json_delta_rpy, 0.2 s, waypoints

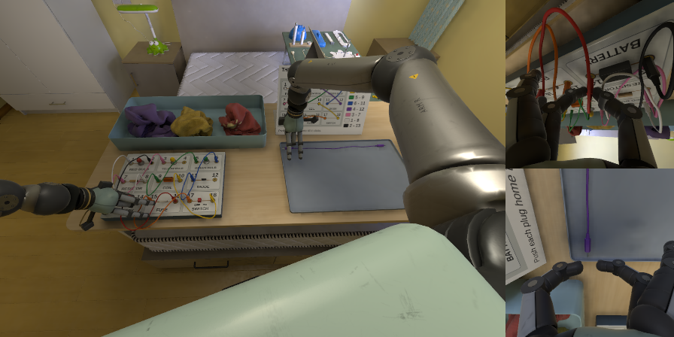R 639 -361 62, 0 1 -100, -98 20 0, 17, tips 0 -18 129, 23 102 129, 0 17 131, -23 102 129. L 553 273 71, 33 -39 -86, 76 65 0, 4, tips 0 12 144, 23 -78 145, 0 -10 146, -23 -78 145. Base. Head -19 54. Camera 124 -23 686, 55 -19 -81, -32 -95 0

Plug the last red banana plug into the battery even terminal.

{"right": {"position": {"x": 0.4, "y": 0.4, "z": 0.1}, "thumb": {"thumb_x": 0.0, "thumb_y": 0.1, "thumb_z": 0.0}, "index": {"index_x": 0.0, "index_y": -0.3, "index_z": 0.4}, "middle": {"middle_x": 0.0, "middle_y": 0.1, "middle_z": -0.1}, "ring": {"ring_x": 0.0, "ring_y": -0.1, "ring_z": 0.2}}, "left": {"position": {"x": -1.6, "y": 1.4, "z": -10.2}, "rotation": {"roll": 0.1, "pitch": 0.1, "yaw": 0.0}, "grip": 0.00, "thumb": {"thumb_x": 0.0, "thumb_y": -22.7, "thumb_z": -11.8}, "index": {"index_x": 0.0, "index_y": -0.5, "index_z": -0.2}, "middle": {"middle_x": 0.0, "middle_y": 33.8, "middle_z": -20.9}, "ring": {"ring_x": 0.0, "ring_y": -0.4, "ring_z": -0.1}}, "base": {"forward": 0.1, "left": 0.0, "turn_left": 0.0}, "head": {"pan": 0.1, "tilt": 0.0}}
